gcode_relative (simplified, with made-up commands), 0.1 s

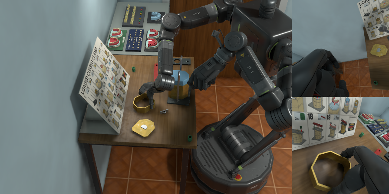R 540 -105 31, 13 -1 -99, 13 -99 3, 87, tips 15 -4 125, 24 98 125, 6 100 125, -10 41 57, -22 41 53. L 432 216 354, 1 0 -100, -100 0 -1, 19, tips 17 -23 107, 17 -71 108, 6 -43 74, -10 -40 66, -22 -39 59. Base. Camera 947 1007 1219, -24 -67 -70, -93 37 -3

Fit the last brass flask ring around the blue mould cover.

T1 G91 G1 X-2.5 Y-0.2 Z10.5 A-0.1 B-0.1 C1.9 S72.2
T2 G91 G1 X0.0 Y0.0 Z0.0 A0.0 B0.0 C0.0 S18.5
